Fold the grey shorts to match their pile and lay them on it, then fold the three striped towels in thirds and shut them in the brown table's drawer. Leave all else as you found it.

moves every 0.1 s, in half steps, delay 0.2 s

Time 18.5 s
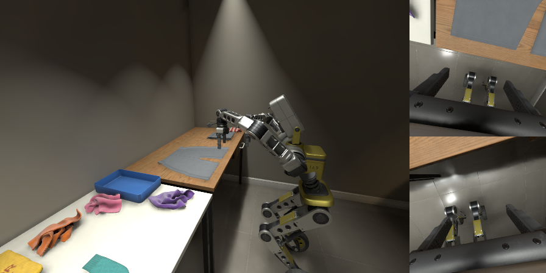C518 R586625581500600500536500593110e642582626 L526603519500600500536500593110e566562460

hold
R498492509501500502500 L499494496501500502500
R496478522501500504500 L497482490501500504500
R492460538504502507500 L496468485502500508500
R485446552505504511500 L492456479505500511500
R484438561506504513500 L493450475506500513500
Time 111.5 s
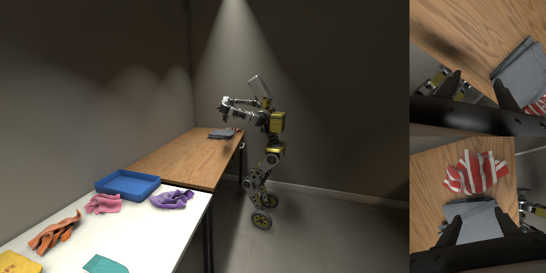C518 R579610776499600504594502466066e650563766 L546595671493600503488496599066e540553599

L495498489496508501500
hold
L500500500
R500500500
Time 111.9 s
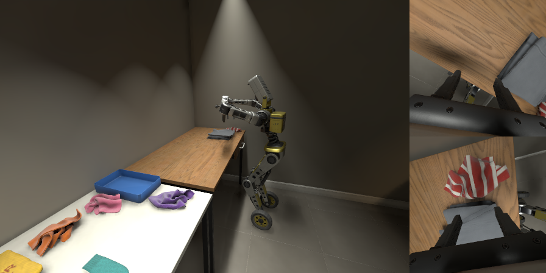C518 R578611778503600506594499465066e648563766 L544593666492600500501500600066e540552595

hold
hold
R489504513504496499468
R477510529508492500500
R465518545512488499500
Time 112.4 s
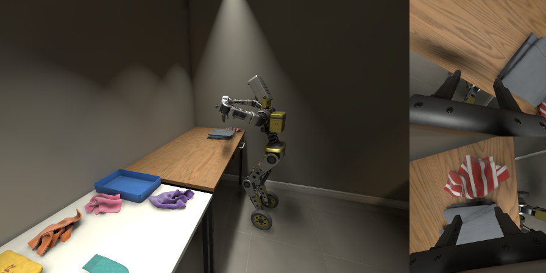C518 R578611778503600506594500465066e648563766 L544593666491600500501500600066e540552595

R459524555516486498500
R457530555518484497500
R461534552518482497500
R465538547518482497500
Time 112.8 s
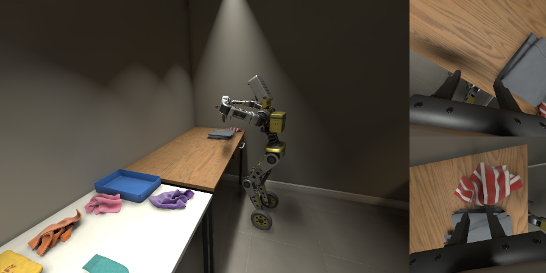C518 R571614787503599514596501473034e640564763 L544593666491600500501500600066e540552595

R470540542520484497500
R476542534520482497500
R481544528518482497500
R487548522512488499500
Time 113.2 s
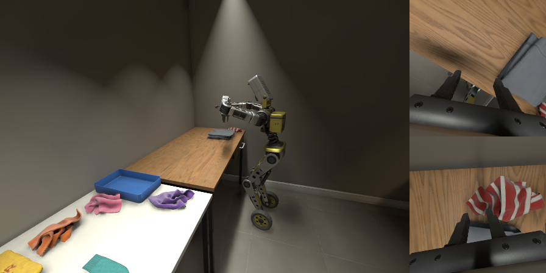C518 R563624798503595530599500488034e629570759 L544593666491600500501500600066e540552595

R492552515509492502500
R495558512507494502500
R497562511506496500500
R496554507504496499500
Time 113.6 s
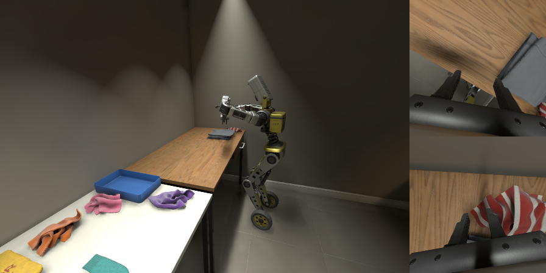C518 R561633802501593538600500496034e628574758 L544593666491600500501500600066e540552595

R497540503502496499500
R498520501
hold
hold
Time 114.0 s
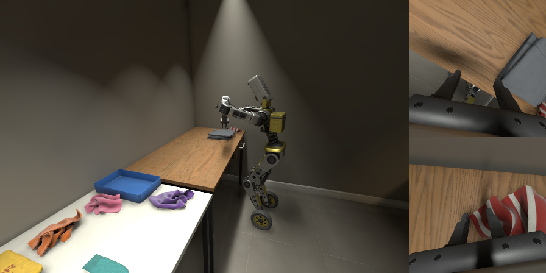C518 R560645804500591540600500499034e626580757 L544594666491600500501500600066e540552595

hold
hold
R502498499
hold
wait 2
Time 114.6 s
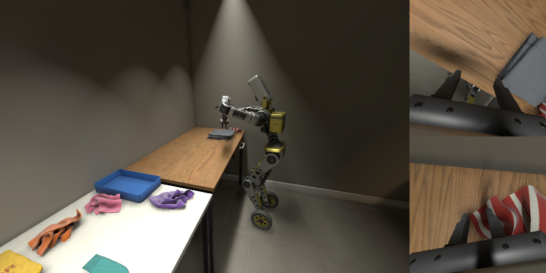C518 R560645804500591540600500500034e626580757 L544594666491600500501500600066e540552595

R499508498
R499518498
R499528498
R499534498
R499532496
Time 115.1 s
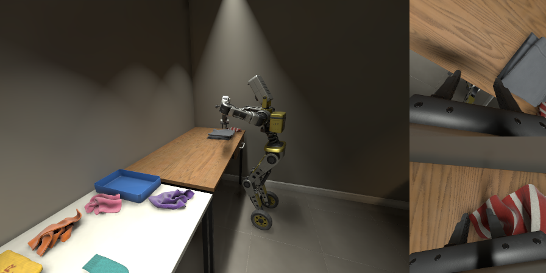C518 R560648804500591540600500499034e626582757 L544593666491600500501500600066e540552595

R499522498
R499512498
hold
hold
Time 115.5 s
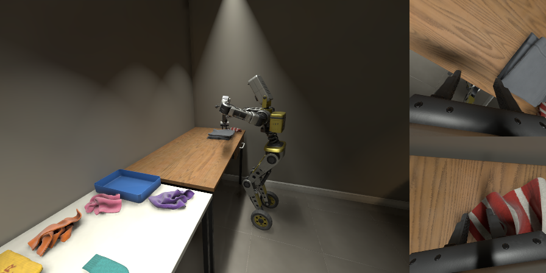C518 R560654803500591540600500499034e625585756 L544593666491600500501500600066e540552595

hold
hold
R500504500
R500506500
R500508500
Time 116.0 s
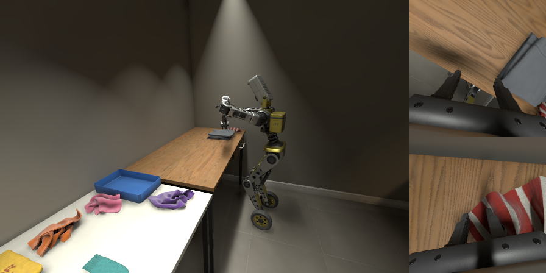C518 R560654803500591541600500499034e625585756 L544593666491600500501500600066e540552595

R500508500
R500508500
R500510500500500500500
hold
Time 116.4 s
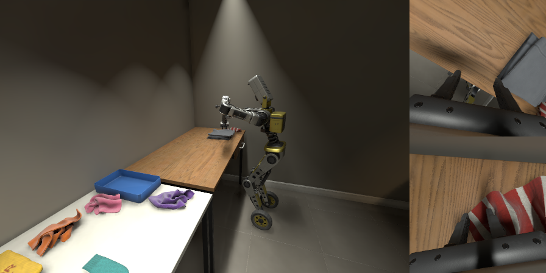C518 R560654803500591541600500499034e624585756 L544593666491600501501500600066e540552595

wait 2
R502508499500500500490
R502508499500500500490
R500508500499500502490
R500508500499500502490
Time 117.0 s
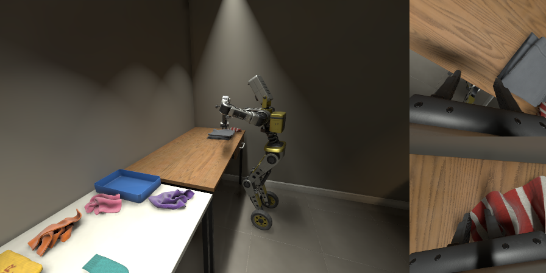C518 R560654803501591541600500499025e624585756 L544593666491600501501500600066e540552595

R500508500498500501491
R498508501500500500493
hold
R500510500498500501495
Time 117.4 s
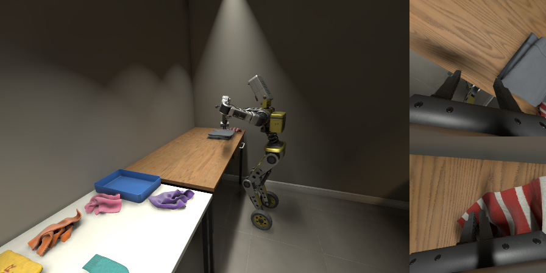C518 R560654803500591541600500499007e625585756 L544593666491600501501500600066e540552595

hold
hold
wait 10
R501502498
R501494498
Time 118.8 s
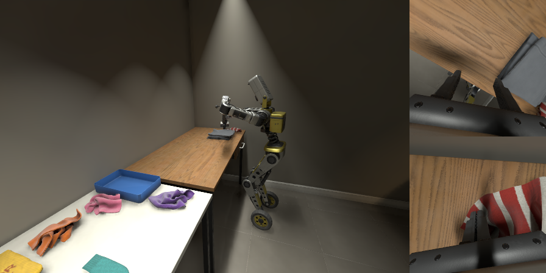C518 R560654803500591541600501499002e625585756 L544593666491600501501500600066e540552595

R502482499
R501472498
R503468497499500498500
R504468499
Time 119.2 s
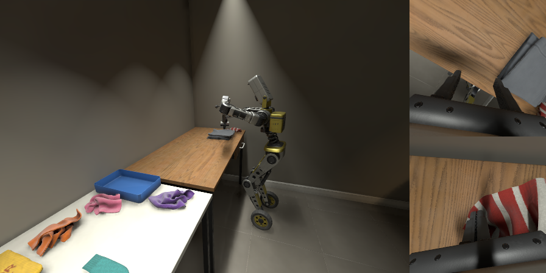C518 R560652803500591541600501499002e626584757 L544594666491600500501500600066e540552595

R502474499 L500500500
R501482498
hold
R500498500
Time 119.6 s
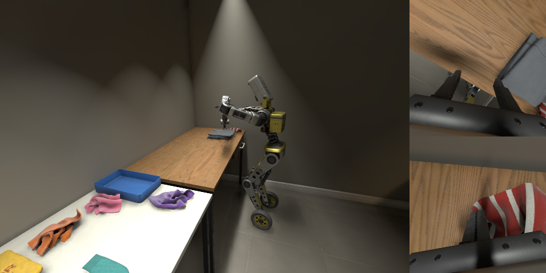C518 R561646802501591540600500499002e627580758 L544593666491600500501500600066e540552595

hold
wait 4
R498502501
hold
hold
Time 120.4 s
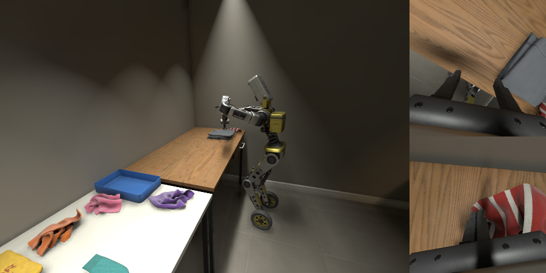C518 R561645802501591540600500499002e627579758 L544593666491600500501500600066e540552595

hold
R504486499499502502500
R508470498497504505500
R512452499496504507500
R513440496494504510500
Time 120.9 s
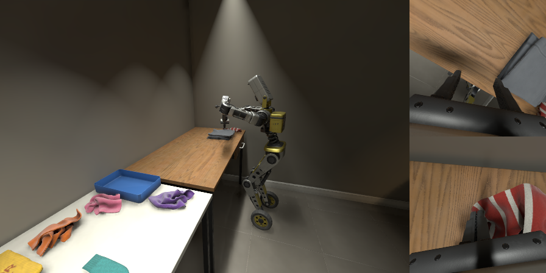C518 R561644802500592540600500499002e628579758 L544593666491600500501500600066e540552595

R515436496493504512500
R517436495492504510500
R517436495492506510500
R515436494492506510500
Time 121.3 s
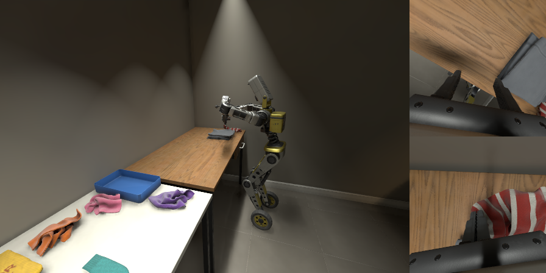C518 R564630801494593536600509495002e638571763 L544593666491600500501500600066e540552595

R515436494493504512500
R516436491493504512500
R516436491494504514500
R516436491494502514500
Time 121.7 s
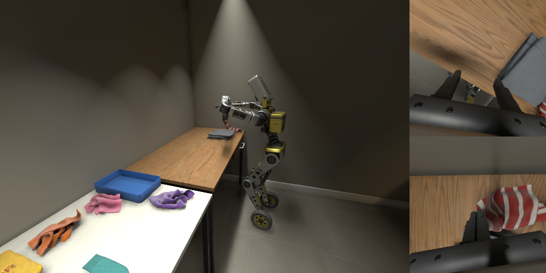C518 R567618800488594532598516492002e644567765 L544593666491600500501500600066e540552595

R519436493495502514500
R519436493495502514500
R518436491494502514500
R516438491494502514500
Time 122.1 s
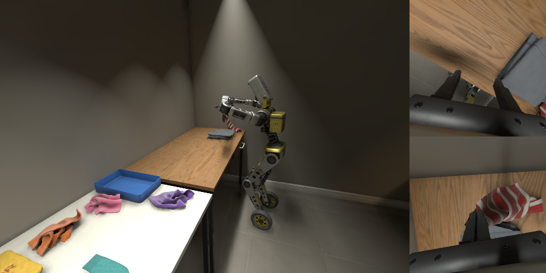C518 R572602798477593529596527488002e655562767 L544593666491600500501500600066e540552595

R516436491494500514500
R514436492495500514500
R512434492496502516500
R512434492496502516500e520478497
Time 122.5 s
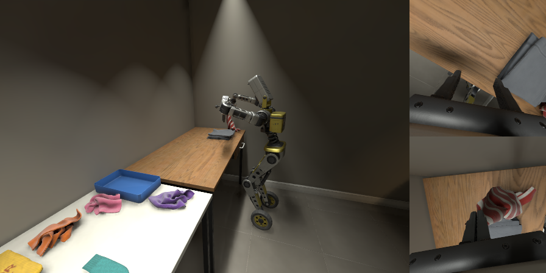C518 R575589796468591525592536486002e660560767 L544593666491600500501500600066e540552595

R513434494497502513500
R511432495497502513500
R509432495498502515500
R507434496498502515500
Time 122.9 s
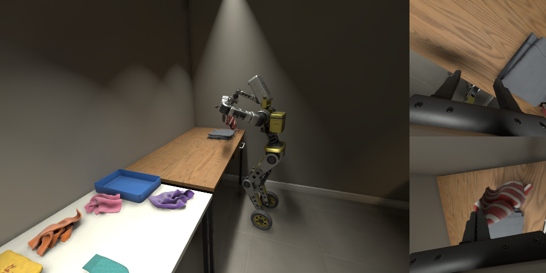C518 R578575795459588523588545484002e664557767 L544593666491600500501500600066e540552595

R507432496498502515500
R507432494500502515500
R507432494500500515500
R505434495498500515500
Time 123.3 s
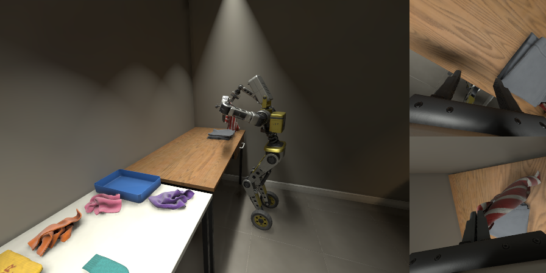C518 R580560794449583523582555482002e666553766 L544593666491600500501500600066e540552595

R503446495499502511500
R501460498500502508500
R500480500
R501494502
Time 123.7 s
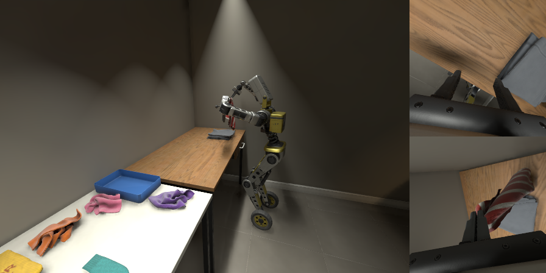C518 R581546792441578523576562481002e666550764 L544593666491600500501500600066e540552595

R500500500
hold
hold
hold
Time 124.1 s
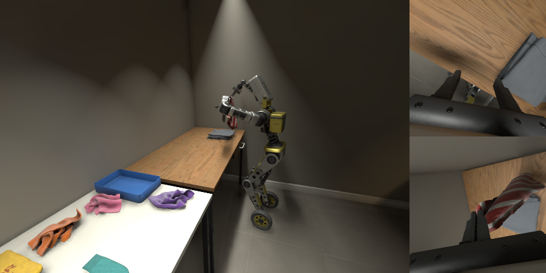C518 R581543792440577523574564481002e666549764 L544593666491600500501500600066e540552595

hold
hold
hold
hold
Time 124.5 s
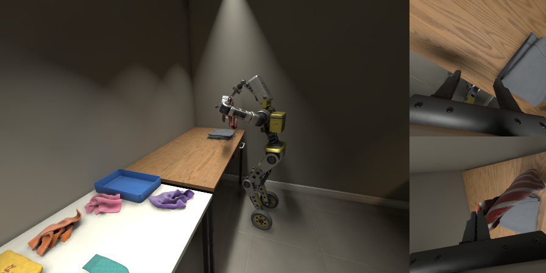C518 R581543792440577523575564481002e666549764 L544593666491600500501500600066e540552595

hold
hold
hold
hold
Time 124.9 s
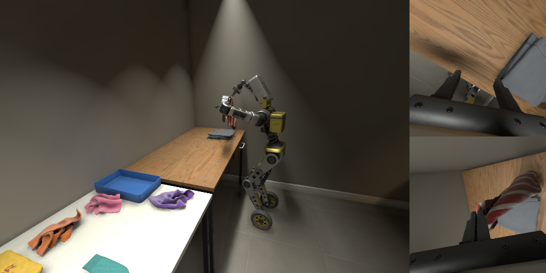C518 R581543792440577523575564481002e666549764 L544593666491600500501500600066e540552595

hold
hold
hold
hold
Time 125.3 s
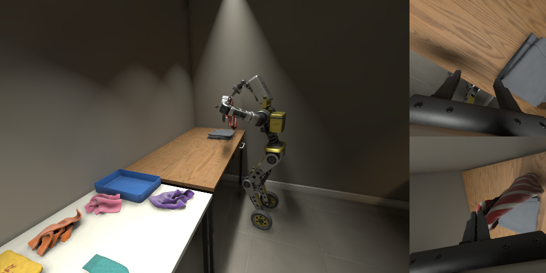C518 R581543792440577523575564481002e666549764 L544593666491600500501500600066e540552595

hold
hold
hold
hold
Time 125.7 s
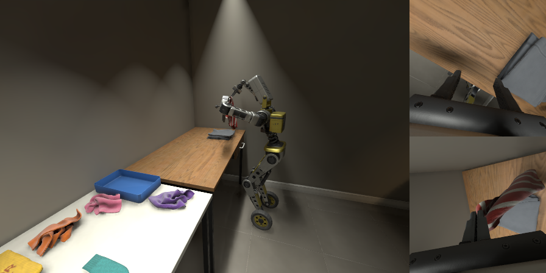C518 R581543792440577523575564481002e666549764 L544593666491600500501500600066e540552595

hold
hold
hold
hold
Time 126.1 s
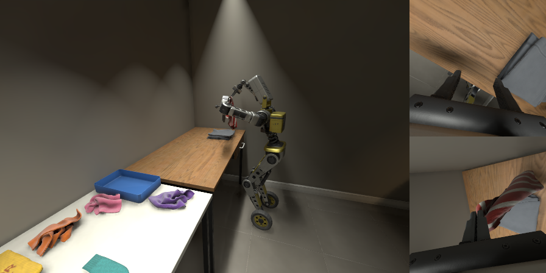C518 R581543792440577523575564481002e666549764 L544593666491600500501500600066e540552595

hold
hold
hold
hold
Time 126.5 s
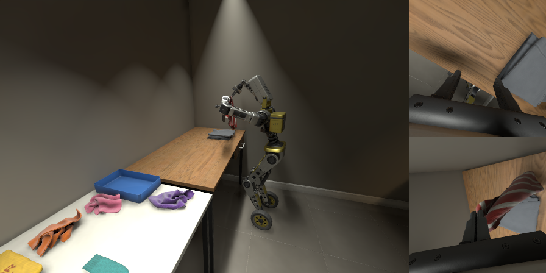C518 R581543792440577523575564481002e666549764 L544593666491600500501500600066e540552595

hold
hold
hold
hold
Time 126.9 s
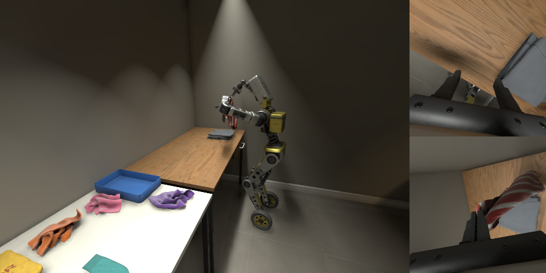C518 R581543792440577523575564481002e666549764 L544593666491600500501500600066e540552595

hold
hold
hold
hold
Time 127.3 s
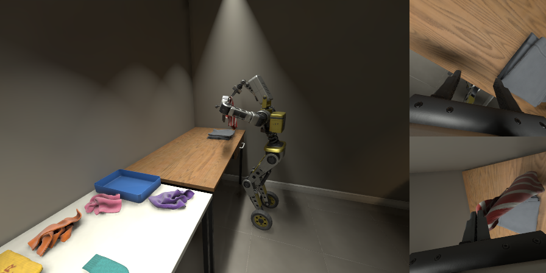C518 R581543792440577523575564481002e666549764 L544593666491600500501500600066e540552595

hold
hold
hold
hold
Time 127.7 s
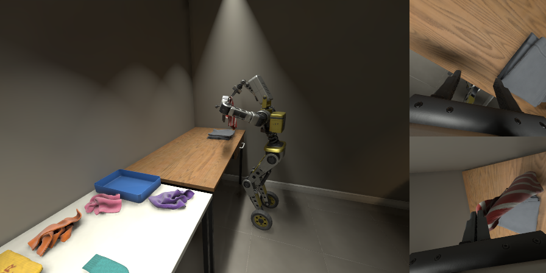C518 R581543792440577523575564481002e666549764 L544593666491600500501500600066e540552595

hold
hold
hold
hold
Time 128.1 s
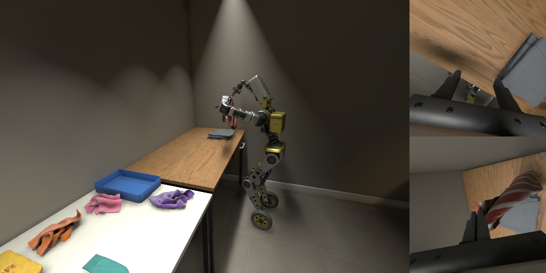C518 R581543792440577523575564481002e666549764 L544593666491600500501500600066e540552595

hold
hold
hold
hold
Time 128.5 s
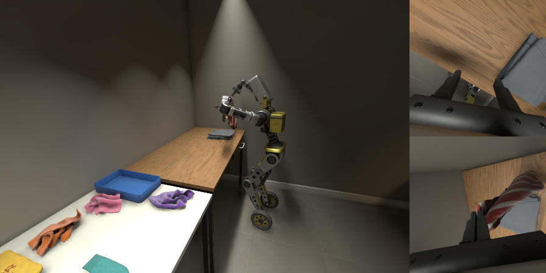C518 R581543792440577523575564481002e666549764 L544593666491600500501500600066e540552595

hold
R500484500499500504500
R501464498500502508500
R505446495501504512500
R508438492502504516500
R511444489503506518500
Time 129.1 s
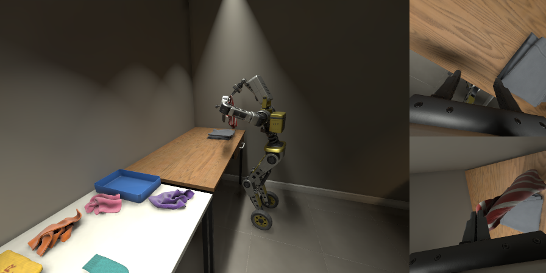C518 R581537792436573524571568480002e665547763 L544593666491600500501500600066e540552595

R517454487502508516500
R524460483501510512500
R530466479501512510500e528492496
R538470471502514508500
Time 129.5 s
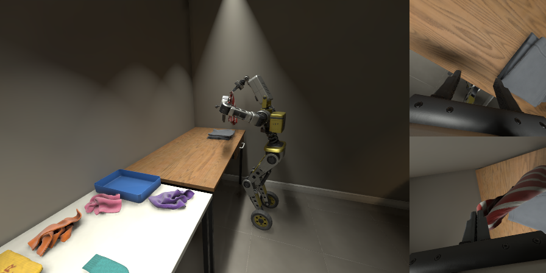C518 R584527789430566528562575479002e668546762 L544593666491600500501500600066e540552595

R547474466502514508500
R551478461500514508500
R555484460500514508500
R548490464502510506500
